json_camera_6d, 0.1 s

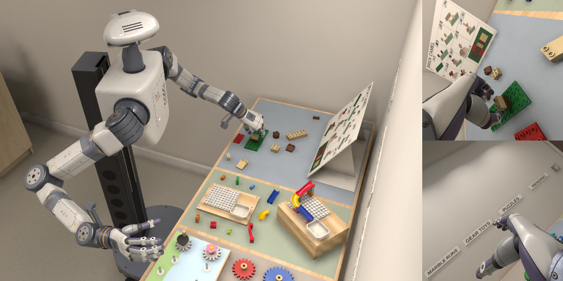R -145 247 1078, 97 -23 8, 15 28 -95, 96, tips 15 -12 123, 21 106 124, 4 106 125, -13 107 122, -28 104 102. L 202 -30 1811, 21 49 85, -89 -27 37, 27, tips 15 -18 124, 15 -76 125, 6 -43 73, -10 -40 65, -22 -39 58. Base. Camera 1206, -4 -76 -64
{"right": {"position": [-0.145, 0.247, 1.078], "rotation": [-0.198, -0.931, -0.308, 0.148, 0.282, -0.948], "gripper": 0.096, "thumb": [0.015, -0.012, 0.123], "index": [0.021, 0.106, 0.124], "middle": [0.004, 0.106, 0.125], "ring": [-0.013, 0.107, 0.122], "little": [-0.028, 0.104, 0.102]}, "left": {"position": [0.202, -0.030, 1.811], "rotation": [-0.409, 0.832, -0.374, -0.888, -0.268, 0.375], "gripper": 0.027, "thumb": [0.015, -0.018, 0.124], "index": [0.015, -0.076, 0.125], "middle": [0.006, -0.043, 0.073], "ring": [-0.010, -0.040, 0.065], "little": [-0.022, -0.039, 0.058]}, "base": [0.000, 0.000, 0.000]}

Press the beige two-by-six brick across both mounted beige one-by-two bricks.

{"right": {"position": [-0.145, 0.247, 1.078], "rotation": [-0.197, -0.931, -0.308, 0.148, 0.282, -0.948], "gripper": 0.096, "thumb": [0.015, -0.012, 0.123], "index": [0.021, 0.106, 0.124], "middle": [0.004, 0.106, 0.125], "ring": [-0.013, 0.107, 0.122], "little": [-0.028, 0.104, 0.102]}, "left": {"position": [0.227, -0.048, 1.800], "rotation": [-0.486, 0.806, -0.339, -0.840, -0.323, 0.437], "gripper": 0.028, "thumb": [0.015, -0.017, 0.124], "index": [0.015, -0.077, 0.125], "middle": [0.006, -0.044, 0.073], "ring": [-0.010, -0.041, 0.066], "little": [-0.021, -0.040, 0.059]}, "base": [0.000, 0.000, 0.000]}
